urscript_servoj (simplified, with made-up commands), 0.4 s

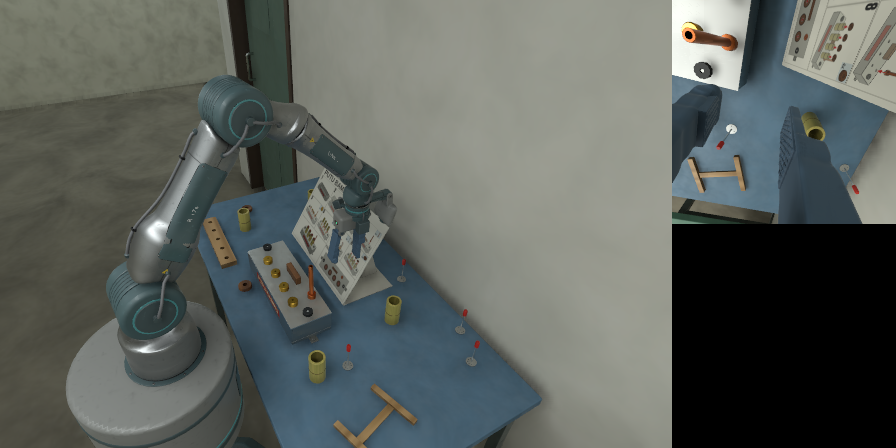R joints -8 30 104 1 46 100, 563 79 246, 0 1 -100, 100 -4 0, 58. Torso joints 271. Base. Camera 87 -681 1009, 39 70 -60, 88 -47 1
servoj([-0.1412, 0.5275, 1.8109, 0.0173, 0.8022, 1.7415])
rq_move(91)
set_torso([0.271])
set_base([0.000, 0.000, 0.0000])

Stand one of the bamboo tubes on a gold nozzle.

servoj([-0.0287, 0.7227, 1.5720, 0.0033, 0.8428, 1.6270])
set_base([0.000, 0.000, -0.0001])
